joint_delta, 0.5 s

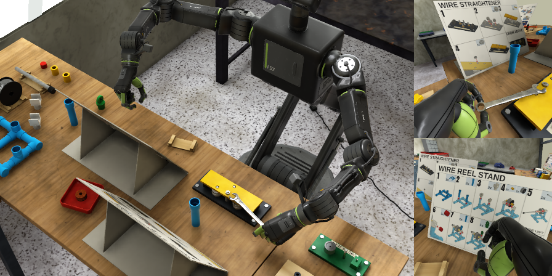R joints 104 67 -92 93 -77 54 -145, 555 -282 146, 2 52 -86, 100 -1 1, 8, tips 18 31 107, 18 63 108, 7 44 74, -10 40 66, -22 39 59. L joints 67 41 -38 53 90 -73 -7, 641 302 41, -9 -51 -86, -97 25 -4, 5, tips 18 -33 106, 19 -61 108, 6 -46 62, -10 -43 55, -22 -42 51. Torso joints 315. Base. Camera 1493 802 1497, -52 -44 -73, -63 78 -2

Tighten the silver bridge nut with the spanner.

R501500500500500501500499t499501499i501499500m500500500l500499499 L406633484759451606759495t500495497i501510495m500500500r500500500l500500500 B500500500
